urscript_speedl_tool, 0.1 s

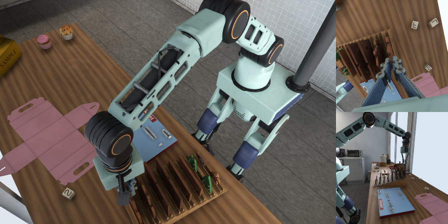R -106 666 254, 0 100 0, -87 0 -49, 6. Base. Camera 1690, 0 78 62, 100 0 0

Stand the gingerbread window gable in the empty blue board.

speedl(in_tool([-0.024, -0.007, -0.208, 0.00, 0.00, 0.22]), a=5)
rq_move(248)
set_base([0.000, 0.000, 0.00])
